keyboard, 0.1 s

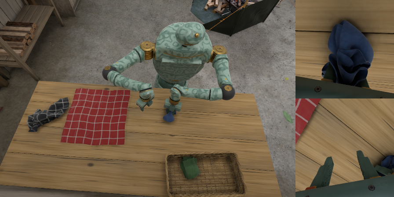R -5 990 478, -1 100 0, 68 1 73, 50. L 168 1097 461, -13 91 -40, 95 0 -30, 23. Base. Camera 1900, 1 88 48, 100 -1 0

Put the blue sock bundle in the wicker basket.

L> r8 x1
